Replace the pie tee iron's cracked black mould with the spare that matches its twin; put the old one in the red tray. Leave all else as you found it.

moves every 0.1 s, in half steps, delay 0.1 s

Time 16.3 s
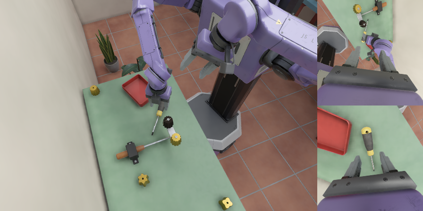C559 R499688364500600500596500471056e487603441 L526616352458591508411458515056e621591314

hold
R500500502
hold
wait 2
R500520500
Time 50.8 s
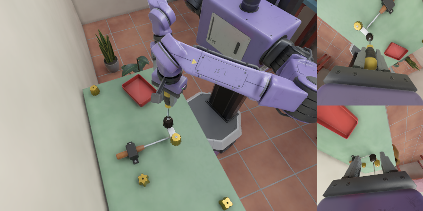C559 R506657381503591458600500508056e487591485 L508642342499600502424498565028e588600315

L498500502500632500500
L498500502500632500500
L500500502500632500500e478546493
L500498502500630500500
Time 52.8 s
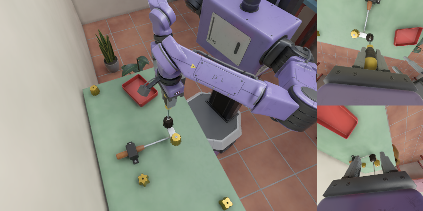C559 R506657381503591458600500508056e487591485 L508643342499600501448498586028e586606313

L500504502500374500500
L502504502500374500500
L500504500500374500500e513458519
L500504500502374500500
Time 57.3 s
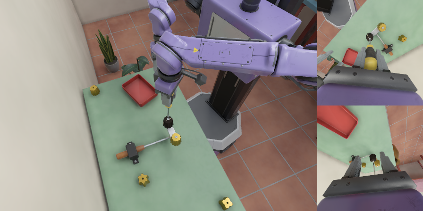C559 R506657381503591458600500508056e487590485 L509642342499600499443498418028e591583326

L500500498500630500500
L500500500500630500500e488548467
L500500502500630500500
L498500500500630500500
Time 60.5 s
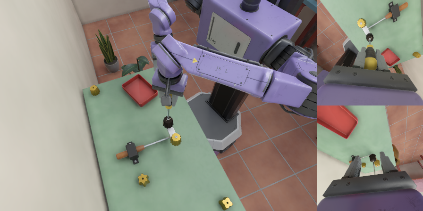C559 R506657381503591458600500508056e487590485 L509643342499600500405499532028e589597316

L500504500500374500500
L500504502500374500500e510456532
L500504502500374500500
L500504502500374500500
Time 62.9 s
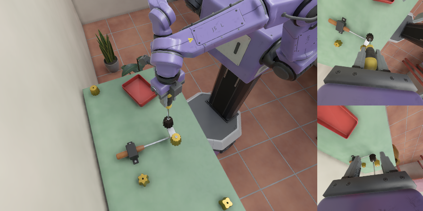C559 R506657381503591458600500508056e487590485 L508643342502600501577498564028e586568362

L502496500
L502488500500508498500
L502486500500548500500
L502490502500592500500e514504455
L502496502500622500500e515508439
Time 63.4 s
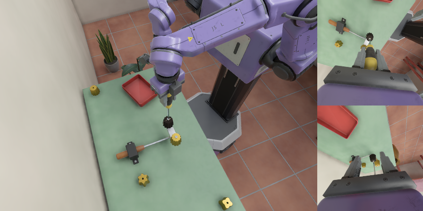C559 R505657381503591458600500508056e487590485 L508642342502600501582498557028e587568361

L502500500500628500500
L502500500502630500500
L500500502502630500500
L502498502500630498500e510524435
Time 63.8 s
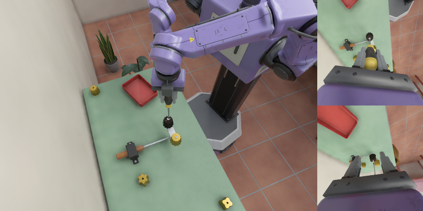C559 R506657381503591458600500508056e487590485 L508641342502600499598498481028e589570350

L502500500500630500500
L502500498500630500500
L502500498502630500500e505534440
L502500500500630498500
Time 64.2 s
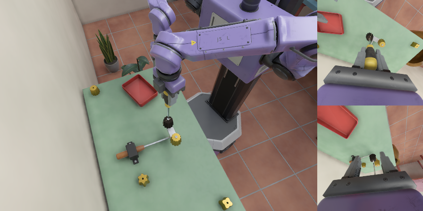C559 R506657381503591458600500508056e487590485 L509641342501600498551498414028e591574338

L500498500500630500500e501542444
L500500500500630500500
L500500498502630500500
L500500498500630498500e495546454
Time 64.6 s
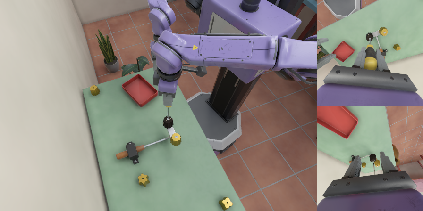C559 R506657381503591458600500508056e487591485 L509641342499600498471498404028e592581328

L500500498500632500500
L500500500500630500500
L500500500500630500500e490550466
L500498500500630500500
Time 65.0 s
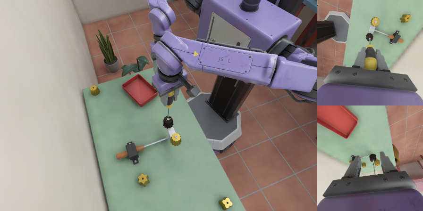C559 R506657381503591458600500508056e487590485 L509641342498600499409498458028e591590320

L498500500500630500500
L498500500502632500500e485546479
L498500500500632500500
L500500500500630500500e481550483
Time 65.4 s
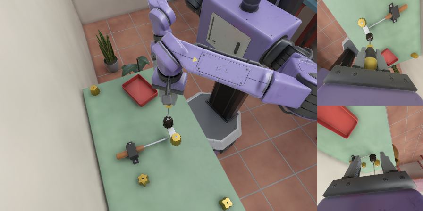C559 R506657381503591458600500508056e487590485 L508641342499600501408499539028e588599316

L500500502500630500500
L500500502500630498500
L498498502500630498500e478546493
L498500502500630500500
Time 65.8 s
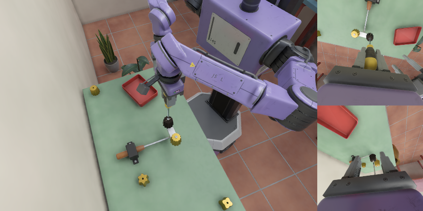C559 R506657381503591458600500508056e487591485 L508641342500600502467499595028e585607313

L500500502502630500500
L500500502502630500500
L500500502500626498500
L500502502500596500500
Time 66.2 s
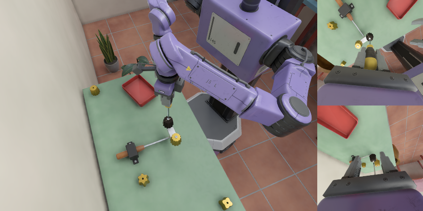C559 R506657381503591458600500508056e487590485 L508641342501600501548498588028e581615312

L500506502500560500500
L502510500500528500500
L502512500500504500500
L500508500500458500500
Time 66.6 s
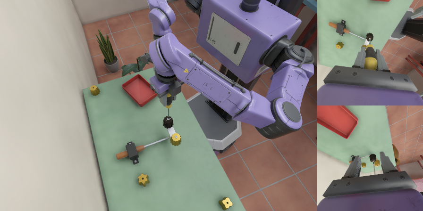C559 R506657381503591458600500508056e487590485 L508642342502600500583498556028e579620312

L500506500500414498500
L500504500500384500500
L502504498500374500500
L502504498500372500500e524460501
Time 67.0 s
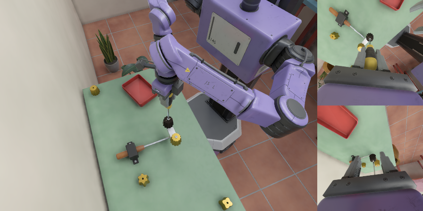C559 R506657381503591458600500508056e487590485 L508643342501600501553499585028e581615312

L500504498500374500500
L500504500500374500500
L500504500500374500500e519458509
L502504500500374500500
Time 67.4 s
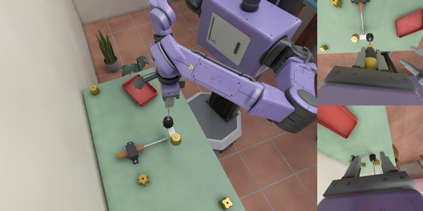C559 R506657381503591458600500508056e487591485 L508643342500600501486499599028e585607313

L502504498500374500500
L500504500500374500500e517458515
L500504500500374500500
L500504500500374500500
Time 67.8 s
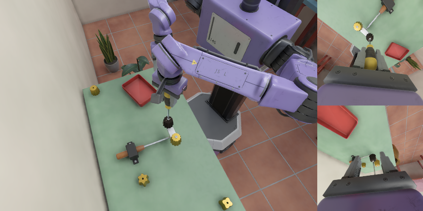C559 R506657381503591458600500508056e487591485 L509643342499600501414499550028e588599315

L500504500500374500500e513456523
L500504500500374500500
L500504500500374500500
L500504500500374500500e508458534
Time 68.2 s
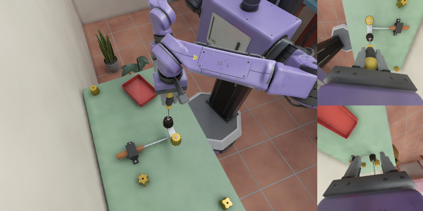C559 R506657381503591458600500508056e487590485 L509643342499600500404499473028e590591320

L500504500498374500500
L500504500498374500500
L500504500498374500500e503458546
L500504500498374500500e500468540
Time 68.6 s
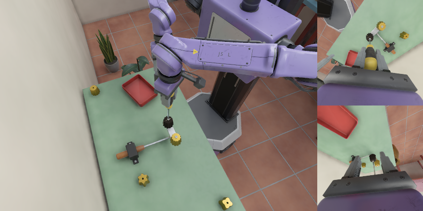C559 R506657381503591458600500508056e487590485 L509643342499600499452498412028e591583327

L500504500498374500500
L500504500500374500500e497468546
L498504500498374500500
L498504500498374500500
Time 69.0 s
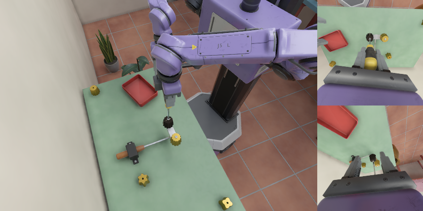C559 R506657381503591458600500508056e487590485 L509643342500600498530498405028e591576335

L498502500498374500500e489474559
L498502498500374500500
L500502498500376500500
L500502498500376500500
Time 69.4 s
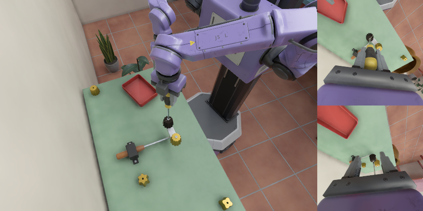C559 R506657382503591458600500508056e487590485 L508643343502600499589498455028e590571345

L500502500498376500500e485486561
L500502500498374498500
L500502498498382498500
L500502498500420500500
